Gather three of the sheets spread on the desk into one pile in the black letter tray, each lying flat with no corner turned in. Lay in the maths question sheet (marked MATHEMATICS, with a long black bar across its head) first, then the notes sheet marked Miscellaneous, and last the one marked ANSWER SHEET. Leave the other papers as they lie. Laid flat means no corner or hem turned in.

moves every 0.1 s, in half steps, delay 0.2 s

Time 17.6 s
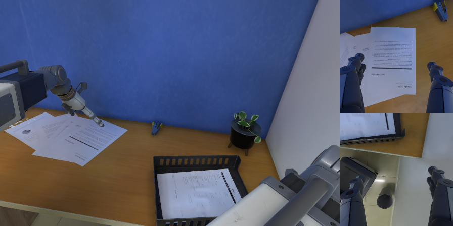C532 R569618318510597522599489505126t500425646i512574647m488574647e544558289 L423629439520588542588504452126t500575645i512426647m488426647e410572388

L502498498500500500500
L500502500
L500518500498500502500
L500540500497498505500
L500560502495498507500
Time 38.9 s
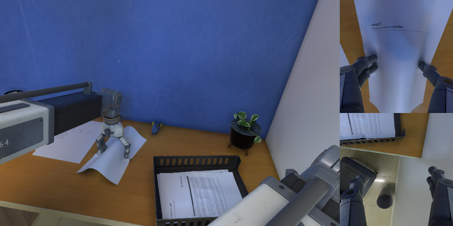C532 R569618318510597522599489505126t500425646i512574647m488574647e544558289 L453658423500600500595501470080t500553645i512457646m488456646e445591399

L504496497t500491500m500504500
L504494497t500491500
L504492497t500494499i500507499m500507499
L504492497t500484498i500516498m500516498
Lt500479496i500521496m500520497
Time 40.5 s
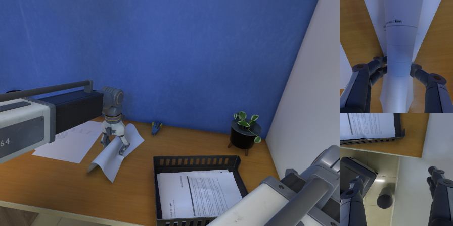C532 R570618318510597522599489505126t500425646i512574647m488574647e544558289 L454653422500600500595500470020t500522644i512486645m488485645e446585398

L518420489t500500501i500502501m500501501
L528414485t500503502i500500502
L533414480t500503502i500499502
L533420480t500503501m500499501
L526438486t500502501i500499501
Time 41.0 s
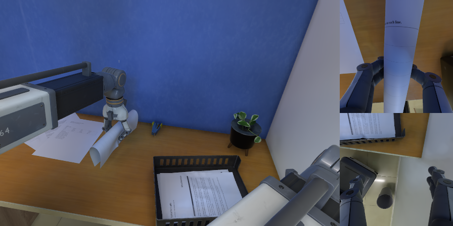C532 R570618318510597522599489505126t500425646i512574647m488574647e544558289 L459633420500600501595500470008t500516643i512492645m488491645e451568395

L516460489t500502501m500499501
L507480495
hold
Lt500501500
hold
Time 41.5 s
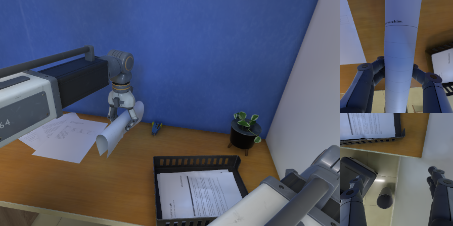C532 R570618318510597522599489505126t500425646i512574647m488574647e544558289 L464622417500600500595500470012t500519645i512491646m488490646e454560393

hold
hold
hold
L498498498i500499500
hold
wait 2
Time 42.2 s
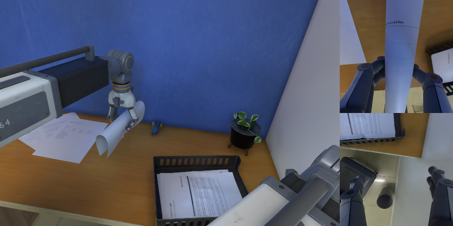C532 R570618318510597522599489505126t500425646i512574647m488574647e544558289 L464622417500600500595500470013t500520645i512490646m488490646e454560393

hold
hold
L520498488500506500500
L544498474500512500500
L569498462502522500500
L582496454502528500500
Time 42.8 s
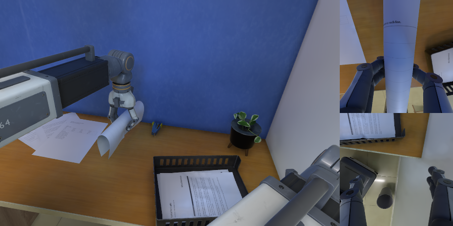C532 R569618318510597522599489505126t500425646i512574647m488574647e544558289 L467622415500600500594500467013t500520645i512489646m488490646e458560391

L585496451502532498500
L582496456502536498500
L576498459502538498500
L572498460502538498500
L570498460502536498500
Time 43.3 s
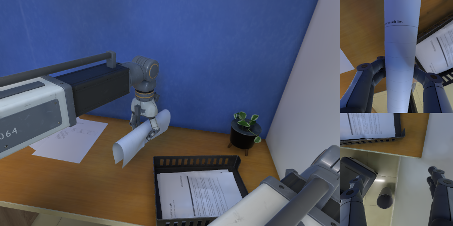C532 R570618318510597522599489505126t500425646i512574647m488574647e544558289 L489622404501600502581501442013t500520645i512489646m488490646e475560381

L570498460502536500500
L570498460502536500500
L571498462502536498500
L571496462502538498500
L570496460502538498500
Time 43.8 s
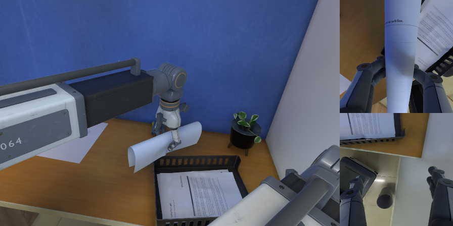C532 R570618318510597522599489505126t500425646i512574647m488574647e544558289 L508622393502600503557502418013t500520645i512489646m488490646e491560372

L570498460502536498500
L571500462502536498500
L571506462502536498500
L567516463502534498500
L548542472502526498500
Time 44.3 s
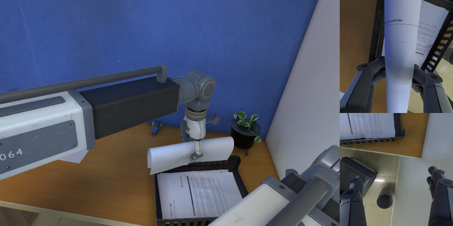C532 R570618318510597522599489505126t500425646i512574647m488574647e544558289 L528622383504600504525503403013t500520645i512489646m488490646e507561363

L526566484500514498500
L509580494500506500500
L502578498
L498566498
L498550498
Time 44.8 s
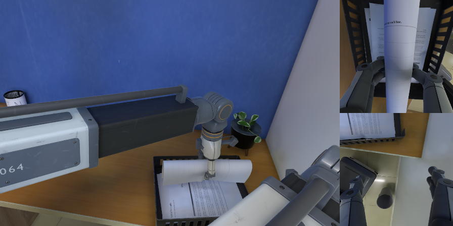C532 R570618318510597522599489505126t500425646i512574647m488574647e544558289 L538638378505600504509503400013t500520645i512489646m488490646e514576361

L498538498
L498530498
L498516500
hold
hold
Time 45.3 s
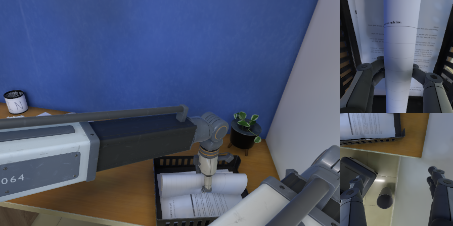C532 R570618318510597522599489505126t500425646i512574647m488574647e544558289 L537650378505600504509504400013t500520645i512489646m488490646e514585361

hold
hold
hold
hold
hold
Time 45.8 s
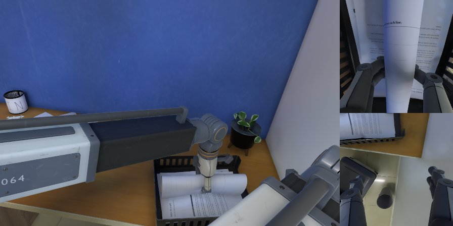C532 R570618318510597522599489505126t500425646i512574647m488574647e544558289 L537650378505600504509504400013t500520645i512489646m488490646e514585361

hold
Lt500501501i500499501m500498501
L498500498t500513503i500485504m500485504
Lt500530503i500468505m500468505
L500500500t500539500i500451500m500452500
L500498500t500532498m500460498
Lt500521497i500473495m500473495
L498496498m500487497
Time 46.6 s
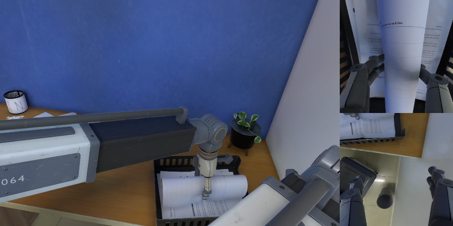C532 R570618318510597522599489505126t500425646i512574647m488574647e544558289 L538651378505600504509504400079t500550648i512455651m488455651e514585361

hold
hold
Li500499500
hold
hold
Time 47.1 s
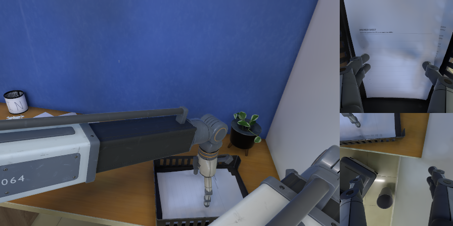C532 R570618318510597522599489505126t500425646i512574647m488574647e544558289 L537651378505600504509504400112t500565646i512436646m488436647e514585361

L498480500
L498456500
L500430498502500498500
L500412498503500495500
L498402498508500488500
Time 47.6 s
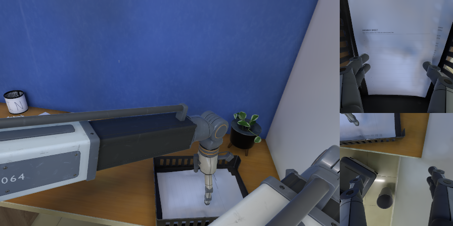C532 R570618318510597522599489505126t500425646i512574647m488574647e544558289 L537645378506600504509504400112t500565645i512436646m488436647e513578360

L496400499513500480500
L495404497518500475500
L495414497520500472500
L498432498518500475500
L498450498513500480500
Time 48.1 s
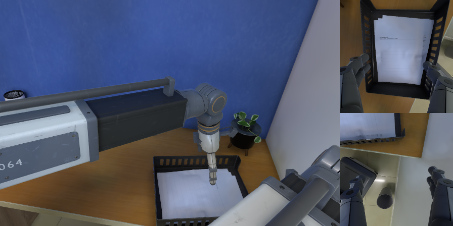C532 R570618318510597522599489505126t500425646i512574647m488574647e544558289 L537620378521596515510513401112t500565645i512436646m488436647e502559352

L498470498508500488500
L498488500503500495500
hold
hold
L498498498
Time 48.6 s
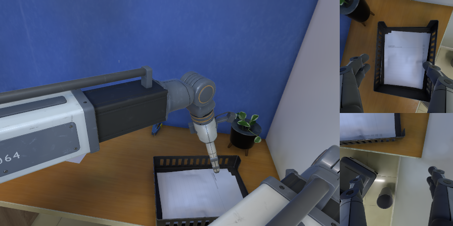C532 R570618318510597522599489505126t500425646i512574647m488574647e544558289 L537611378533591523513520403112t500565645i512436646m488436647e496555349

hold
hold
L498498498
hold
hold
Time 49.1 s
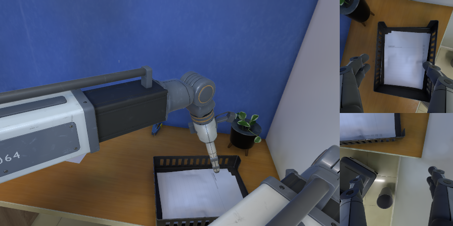C532 R570618318510597522599489505126t500425646i512574647m488574647e544558289 L537611378533591523512520403112t500565645i512436646m488436647e496555349

hold
hold
hold
hold
hold
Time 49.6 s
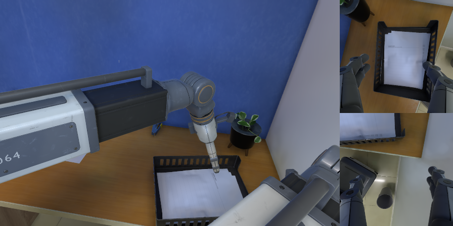C532 R570618318510597522599489505126t500425646i512574647m488574647e544558289 L537611378533591523512520403112t500565645i512436646m488436647e496556349

done
